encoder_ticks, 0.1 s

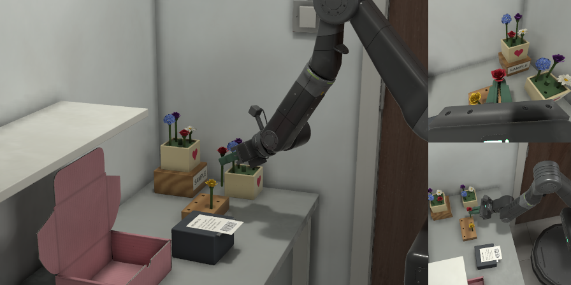R joints 5 53 95 6 -29 -2, 700 -136 149, 87 -13 -48, -17 -99 -2, 5. Torso joints 452. Camera -75 1463 757, 43 -85 -30, -89 -45 -1
2108,2646,3134,2120,1715,2023,5,452

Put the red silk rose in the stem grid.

2176,2632,3144,1994,1720,2093,0,452
